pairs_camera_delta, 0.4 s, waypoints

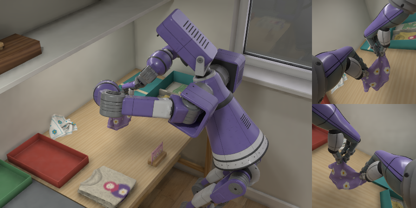R -151 -13 1988, -12 86 50, -80 -38 46, 0, tips 15 38 125, 21 50 126, 3 48 124, -13 47 122. L -212 19 1940, 13 77 62, 30 57 -77, 0, tips 16 -35 125, 21 -49 125, 6 -49 125, -12 -47 122. Base. Camera 1281, 0 -83 -55

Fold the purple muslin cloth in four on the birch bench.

R: position x=+18 y=-30 z=+18 rotation rx=+2.0 ry=-10.4 rz=-7.0 grip=+1 thumb thumb_x=+4 thumb_y=+35 thumb_z=-18 index index_x=-3 index_y=-22 index_z=-11 middle middle_x=+2 middle_y=-7 middle_z=-5 ring ring_x=+0 ring_y=+0 ring_z=+0 | L: position x=+35 y=-22 z=+6 rotation rx=+0.4 ry=-8.9 rz=-4.9 thumb thumb_x=+4 thumb_y=-35 thumb_z=-17 index index_x=-3 index_y=+20 index_z=-10 middle middle_x=-1 middle_y=+9 middle_z=-5 ring ring_x=+0 ring_y=+0 ring_z=+0 | base forward=+0 left=+0 turn_left=+0.0
